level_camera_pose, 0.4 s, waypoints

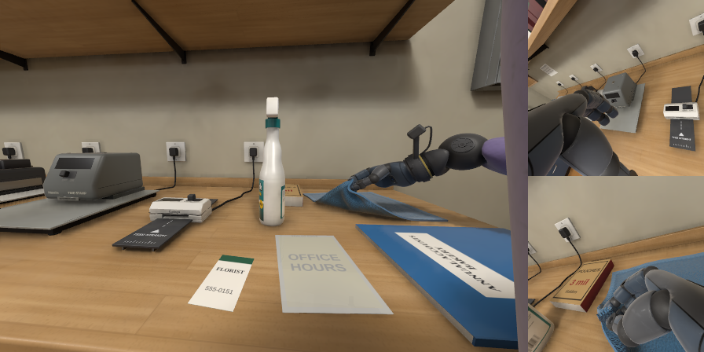R 228 94 433, -87 50 -7, 1 16 99, 0, tips 16 38 103, 26 49 107, 7 49 107. L -196 -207 177, 0 100 0, 64 0 -76, 83, tips 17 11 104, 26 -92 107, 7 -92 107. Head -40 9. Camera 163, 0 15 99, 100 0 0
R557523358413550493501516599000t500500500i500500500m500500500 L451448294500600500564500424083t500500500i500500500m500500500 E500500

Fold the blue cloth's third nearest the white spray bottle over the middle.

R565524360406534492503531595000t505527484i500476485m500486493 E499500
